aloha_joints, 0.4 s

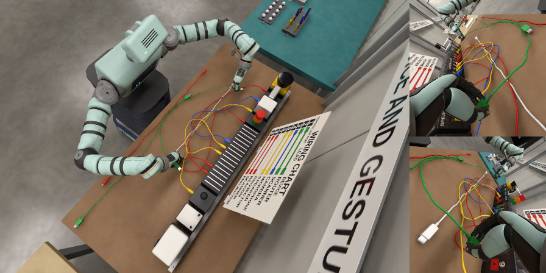R joints 87 82 -40 91 144 -93 -24, 602 -277 90, 18 -3 -98, 15 99 0, 13, tips 13 26 104, 18 51 105, 3 51 105. L joints 90 78 -41 93 141 -93 -14, 601 235 91, 12 2 -99, -20 98 -1, 13, tips 13 -26 104, 18 -52 105, 3 -52 105. Torso joints 70. Base. Camera 804 -426 1025, -17 33 -93, 81 58 6
[1.571, 1.358, -0.714, 1.622, 2.457, -1.617, -0.244, 0.16, 0.013, -0.026, 0.104, 0.018, -0.052, 0.105, 0.003, -0.052, 0.105, 1.518, 1.437, -0.691, 1.586, 2.518, -1.629, -0.426, 0.16, 0.013, 0.026, 0.104, 0.018, 0.051, 0.105, 0.003, 0.051, 0.105, 0.070, 0.000, 0.000, 0.000]

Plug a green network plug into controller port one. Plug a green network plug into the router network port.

[1.669, 1.194, -0.748, 1.448, 2.531, -1.777, -0.361, 0.00, 0.014, -0.040, 0.100, 0.017, -0.043, 0.102, 0.003, -0.046, 0.103, 1.597, 1.319, -0.718, 1.447, 2.578, -1.770, -0.503, 0.00, 0.014, 0.039, 0.100, 0.018, 0.044, 0.102, 0.003, 0.046, 0.103, 0.070, 0.000, 0.000, 0.000]
